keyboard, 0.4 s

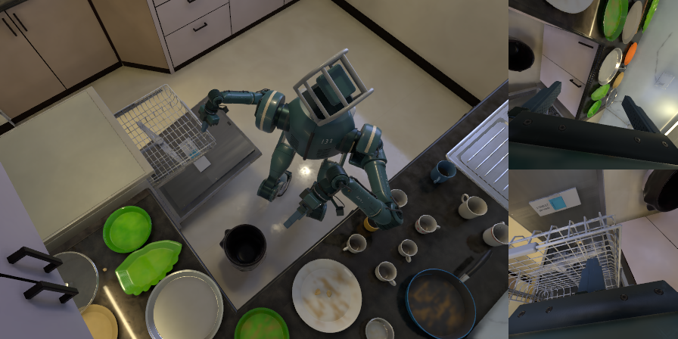R -263 1451 922, -37 88 -30, 61 -1 -79, 0. L 133 1086 329, -61 64 -47, -44 -77 -47, 110. Base. Camera 2158, 0 90 43, 100 0 0

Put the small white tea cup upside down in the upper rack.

R> r37 L> r37
